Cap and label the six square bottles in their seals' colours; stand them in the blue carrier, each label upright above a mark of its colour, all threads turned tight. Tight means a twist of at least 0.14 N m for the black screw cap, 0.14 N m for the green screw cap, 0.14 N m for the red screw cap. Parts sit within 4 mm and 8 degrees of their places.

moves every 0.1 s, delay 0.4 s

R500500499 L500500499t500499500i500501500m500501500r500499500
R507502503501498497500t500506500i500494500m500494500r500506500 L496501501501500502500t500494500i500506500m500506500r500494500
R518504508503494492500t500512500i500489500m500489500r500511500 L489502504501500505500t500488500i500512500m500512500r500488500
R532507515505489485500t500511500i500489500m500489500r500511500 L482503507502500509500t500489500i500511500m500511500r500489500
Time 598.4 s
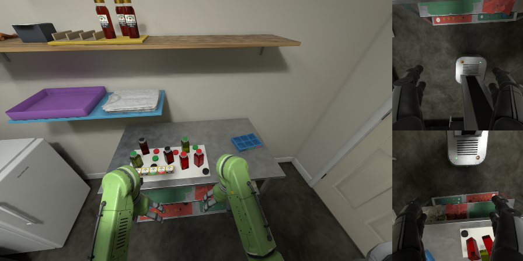C540 R524654315500600500400500497126t518426647i518574647m482574647r482426647e545618246 L446654304500600500600500503126t518574647i518426647m482426647r482574647e448617232

R545508521507484479500t500509499i500490499m500490499r500510499 L478504509503501511500t500491500i500511500m500511500r500489500
R556505528507479472500t500506500i500489500m500489500r500511500e500516502 L473504512504501513500t500494500i500511500m500511500r500489500e500504502
R564499534507475466500t500505500i500489500m500489500r500511500 L467503514505501516500t500495500i500511500m500511500r500489500
R564491538506472462500t500505500i500488500m500488500r500512500 L462500519506501519500t500495500i500511500m500511500r500489500
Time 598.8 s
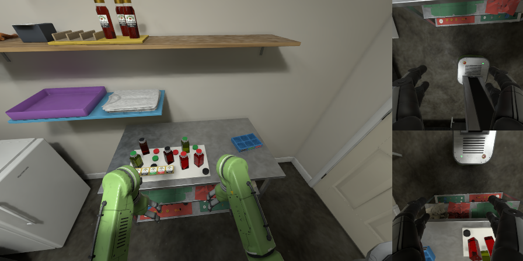C540 R529655318507600503401508492114t518435647i518565647m482565647r482435647e545619247 L443654305495600501600505503113t518565647i518435647m482435647r482565647e448618232

R558483540505471460500t500507500i500489500m500489500r500511500 L458496524508502522500t500493500i500511500m500511500r500489500
R548476541503471460500t500508500i500489500m500489500r500511500 L456492528510503524500t500492500i500511500m500511500r500489500
R539471542501472460500t500508500i500488500m500488500r500512500 L455489531511503526500t500492500i500512500m500512500r500488500
R528467542500472459500t500509500i500488500m500488500r500512500 L458484534513504526500t500491500i500512500m500512500r500488500
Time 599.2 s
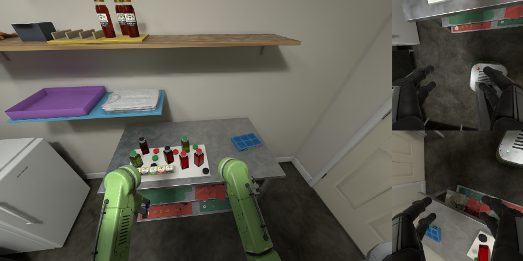C540 R554655330543588519419547465092t518444647i518552647m482552647r482448647e545623247 L430655311476597507597524502092t518556647i518449647m482449647r482551647e448619234

R517464542499472459500t500509500i500495500m500495500r500505500 L462479538514506525500t500491500i500512500m500512500r500488500
R505463541498472459500t500509500i500495500m500495500r500505500 L468474540515507524500t500492500i500512500m500512500r500488500
R495463540497473459500t500511500 L474470541516508523500t500490500i500513500m500513500r500487500
R485466539496473458500t500503500i500492499m500492499r500508499e501501498 L479467541517510523500t500488500i500513500m500513500r500487500
